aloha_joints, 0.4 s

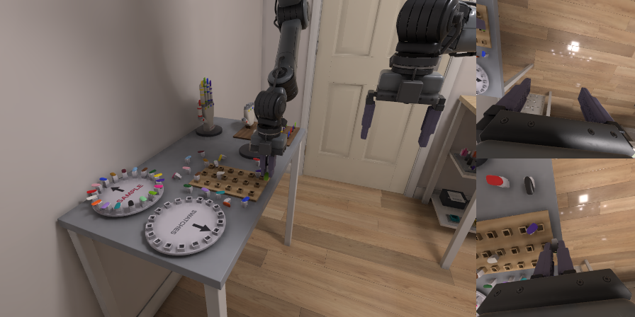R joints -46 -6 -8 103 18 -57 -15, 108 -187 63, 0 0 -100, -3 100 0, 13. L joints -3 32 -66 130 45 -103 25, 202 100 264, 0 0 -100, 0 100 0, 94. Torso joints 742. Base. Camera 772 13 477, -81 -36 -47, -40 92 -2
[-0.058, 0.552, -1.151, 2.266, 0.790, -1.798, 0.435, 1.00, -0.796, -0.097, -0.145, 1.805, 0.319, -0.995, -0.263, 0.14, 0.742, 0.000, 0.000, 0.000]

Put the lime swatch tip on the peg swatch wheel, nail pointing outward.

[-0.057, 0.551, -1.152, 2.265, 0.789, -1.799, 0.436, 1.00, -0.744, -0.160, 0.170, 1.882, 0.005, -1.125, -0.093, 0.00, 0.742, 0.000, 0.000, 0.000]
